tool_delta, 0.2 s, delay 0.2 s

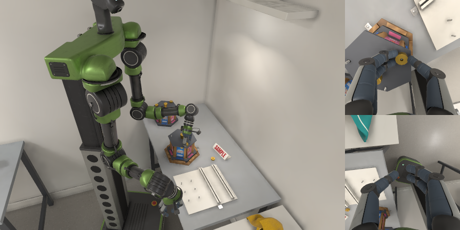R -5 964 542, -11 99 -3, -94 -11 -33, 16, tips 0 -17 145, 12 16 146, -12 16 147. L 99 1009 1032, -1 100 0, -37 0 -93, 22, tips 0 19 145, 12 -18 146, -12 -21 146. Base. Camera 2020, 0 60 80, 100 -1 0

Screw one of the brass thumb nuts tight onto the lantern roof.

R500500500500500500501t500500500i500500500m500500500 L501498500500500424504t500502499i500497500m500499500 B500500500
